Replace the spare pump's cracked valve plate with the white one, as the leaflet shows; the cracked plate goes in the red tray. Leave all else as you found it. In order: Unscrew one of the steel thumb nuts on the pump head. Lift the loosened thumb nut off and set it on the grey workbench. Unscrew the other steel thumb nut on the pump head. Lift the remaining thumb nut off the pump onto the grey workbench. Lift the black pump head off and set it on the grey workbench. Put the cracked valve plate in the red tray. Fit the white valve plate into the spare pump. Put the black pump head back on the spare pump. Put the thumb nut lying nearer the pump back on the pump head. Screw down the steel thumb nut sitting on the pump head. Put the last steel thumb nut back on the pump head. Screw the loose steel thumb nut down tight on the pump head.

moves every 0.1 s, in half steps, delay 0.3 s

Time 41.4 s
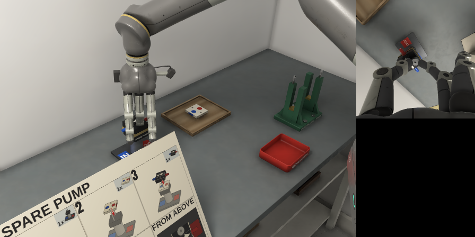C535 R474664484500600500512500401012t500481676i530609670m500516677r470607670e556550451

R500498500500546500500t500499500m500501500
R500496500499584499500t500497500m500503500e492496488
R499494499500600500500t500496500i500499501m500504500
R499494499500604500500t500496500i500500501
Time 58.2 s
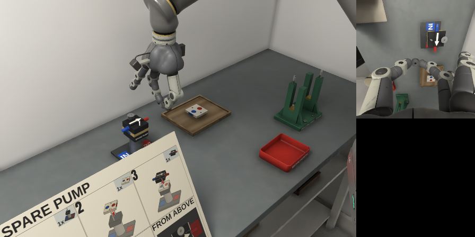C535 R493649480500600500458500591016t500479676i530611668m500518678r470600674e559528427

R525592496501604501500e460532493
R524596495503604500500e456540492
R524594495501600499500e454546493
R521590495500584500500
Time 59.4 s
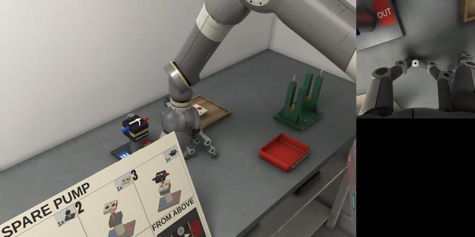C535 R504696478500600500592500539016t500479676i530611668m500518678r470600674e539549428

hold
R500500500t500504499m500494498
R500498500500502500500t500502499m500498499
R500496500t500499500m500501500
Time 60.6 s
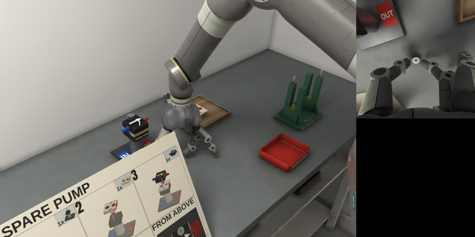C535 R503690478500600500593500537025t500475676i530611668m500523678r470601674e540546425

R456406483499542499500i500504496
R456410486499544499500i500502498r500505496
R456418492499548499500i500505496r500505496e500488467
R452440507500560500500i500503497e487510482
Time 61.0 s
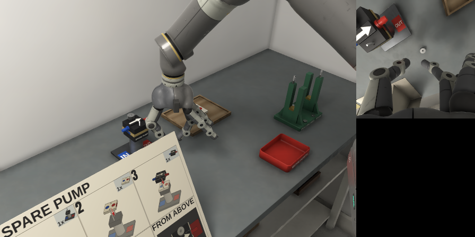C535 R495669474499600500600501509027t500474676i530622660m500524678r470620661e542536412

R447466527500574500500i500503497r500503497e470536494
R442496545499588499500e454564512
R438514557500596500500
R442520563500594500500
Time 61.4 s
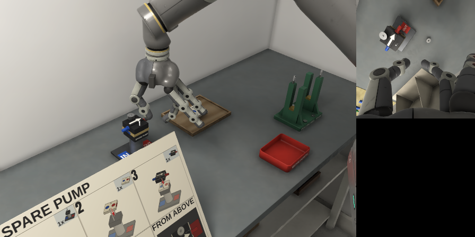C535 R485653474500600500594501466027t500474676i530623658m500524678r470624658e539538407

R447520557501586501500
R462516544501564501500
R477512528500540503500e476564505
R489504515500520503500e481544491
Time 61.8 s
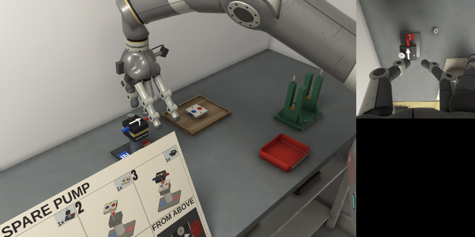C535 R472655486501600500549499413027t500474676i530624657m500524678r470624657e529558414

Re493516490
hold
hold
hold
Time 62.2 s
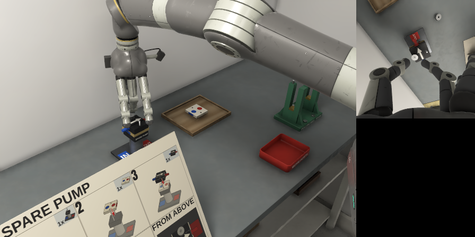C535 R467656491500600499524499403027t500474676i530624657m500524678r470624657e525567414

hold
R500512500
R501524501
R500536500
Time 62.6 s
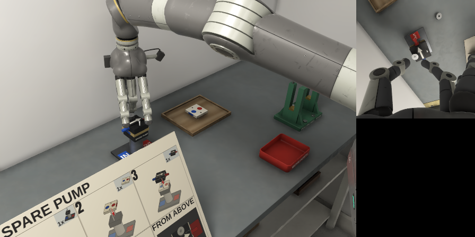C535 R467657491500600500524500403027t500474676i530624657m500524678r470624657e525567414

R500538500
R500528500e494520492
R500514500e495514490
Re500502497
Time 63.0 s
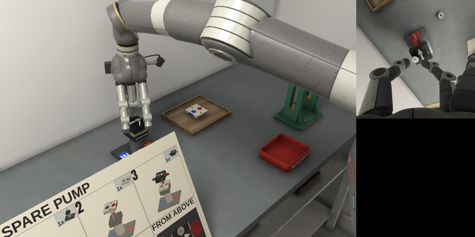C535 R467664491500600500524500403027t500474676i530624657m500524678r470624657e524570415

hold
hold
hold
Rt500504500m500495500
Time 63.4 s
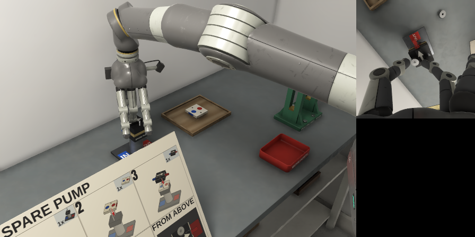C535 R467665491500600500524500403027t500474676i530624657m500524678r470624657e524572414

Rt500505500
Rm500494500
Rt500505500m500494500
Rt500500501m500494500
Rt500499500m500498500
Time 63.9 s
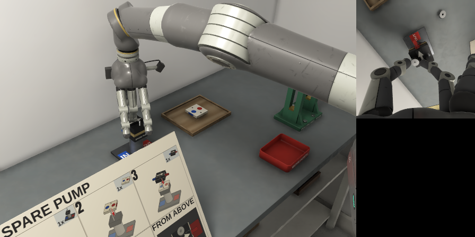C535 R467665491500600500524500403019t500477676i530624657m500520678r470624657e524572414

Rt500503499i500499501m500495498r500499501
Rt500507497i500493506m500491496r500493506
R500502500500494500500t500508497m500490495
R500502500500456500500t500508497i500492506m500490496r500492506
R501504501500416500500i500492506r500492506
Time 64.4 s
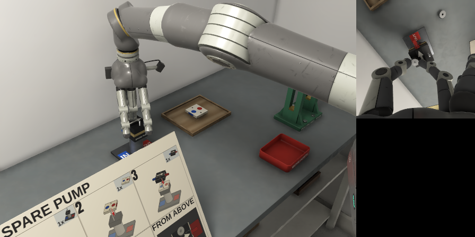C535 R467665491500600500524500403015t500478676i530623659m500517678r470623658e524572414

R501504501500398500500t500507498i500492506r500492506
R501502501500396500500i500492505r500492505
R500502500500394500500i500492505r500492505
R500502500500392500500i500492505r500492505
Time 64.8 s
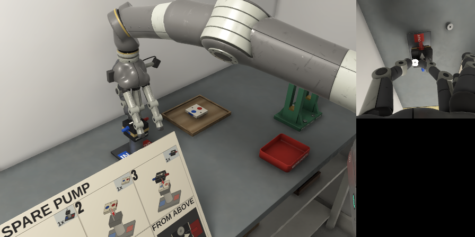C535 R467666491500600500570500429014t500479675i530613666m500516678r470613666e525568417

R500502500500390500500i500492505r500492505
R500504500500390500500i500492504r500492505
R500504500500392500500
R500502500500392500500
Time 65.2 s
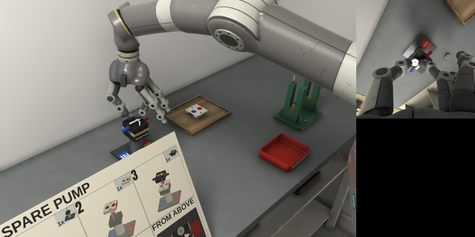C535 R467666492500600500600500505014t500479675i530603672m500516678r470603672e529564421

R500502500500390500500i500496502r500499500
R500504500499390499500
R500504500499390499500
R500502500500392500500r500498500
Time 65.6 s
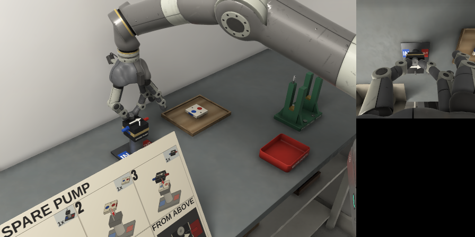C535 R467666492499600500563500578014t500479675i530597675m500517678r470598676e532560426

R501504499500394500500
R501504499500394500500r500497501
R500504500500396500500
R501504499500396500500
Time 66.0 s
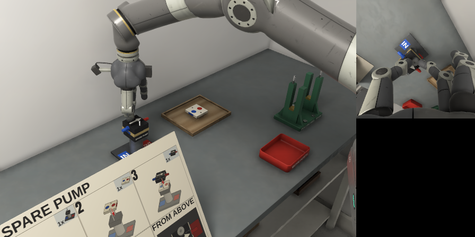C535 R467666492500600500484500599014t500480675i530595677m500517678r470596676e536559431

R501504499501396499500
R501504499501396499500
R501504499499396499500
R501504499499398499500
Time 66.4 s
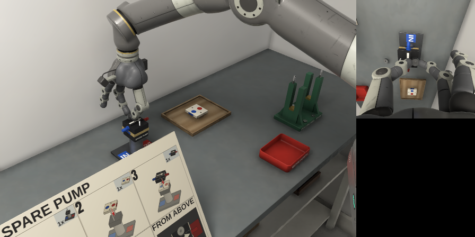C535 R467666492500600500417500557014t500480675i530594677m500517678r470594676e539558436

R501504499500398500500
R501504499500396500500
R501504499501396499500
R501504499501396499500
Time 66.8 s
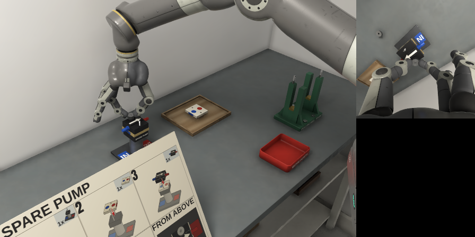C535 R467665491500600500402500480014t500480675i530594677m500517678r470594676e542557440

R501504499499396499500
R501504499499396499500
R501504499500398500500
R503504500500398500500
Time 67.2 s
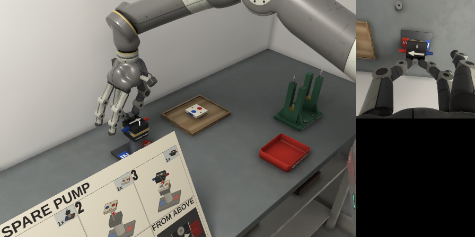C535 R467665491500600500447500415014t500480675i530594677m500517678r470594676e545558444

R501504499500404500500
R501504499500432500500
R501504499499462499500
R501504499499476499500
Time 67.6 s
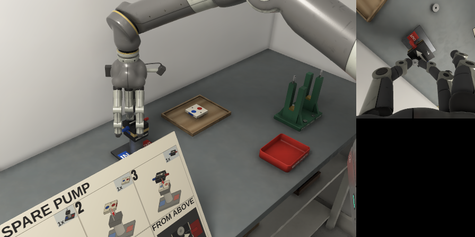C535 R467665491499600500521500402014t500480675i530594677m500517678r470594676e548558448

R501504499500478500500
R501504499500478500500
R501504499500478500500
R501504499500480500500
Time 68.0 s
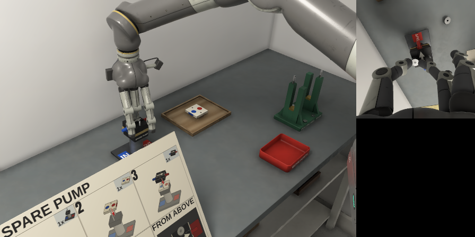C535 R467665491500600500545500411014t500479676i530594677m500517678r470594676e549559449

R500504500499480499500
R500506497500478497500e514518524
R501506499500480500500e528526543
R501504499
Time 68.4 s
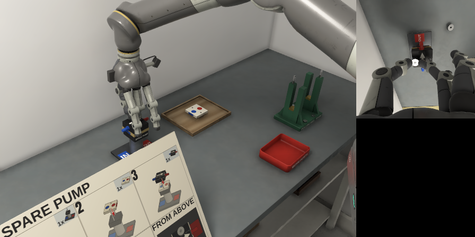C535 R467665491500600500560500420014t500480676i530594677m500517678r470594676e549559450

R501504499
hold
hold
R501502499t500505499m500493498e500506506
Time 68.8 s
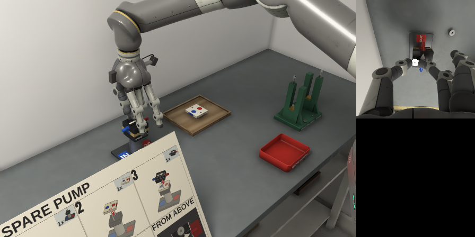C535 R467665491499600500567501426014t500479676i530594677m500517678r470594676e553562455

R501500499500508497500t500501500m500498500e502506504
R500498500499542499500t500499500m500501500
R500496500500580500500t500498500m500502500
R499494499500598500500t500497499m500503499
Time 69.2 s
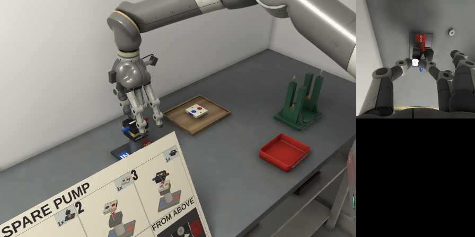C535 R467665491500600500565500424015t500479676i530594677m500517678r470594676e554563456

R499492499500600500500
R499494501500600500500i500502499m500503500r500502499
R500496500500600500500i500516491r500515492
R500500500500600500500i500520488r500520489
